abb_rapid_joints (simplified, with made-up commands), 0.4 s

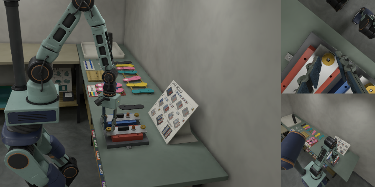R joints -2 27 -9 139 16 15 -75, 341 -38 823, 1 -1 -100, -80 59 -1, 35. Torso joints 352. Base. Camera 137 -1208 1559, 27 87 -41, 96 -26 8
MoveAbsJ [-2.1,26.8,-9.5,139.1,16.0,14.6,-75.4], v10, fine, tool0;
g_MoveTo 35.4;
Set_torso [351.7];
Set_base [0.0,0.0,0.0];

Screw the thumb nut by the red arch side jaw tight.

MoveAbsJ [-0.2,26.9,-7.9,138.6,13.8,15.1,-77.3], v20, fine, tool0;
g_MoveTo 23.5;
Set_base [0.0,0.2,0.0];
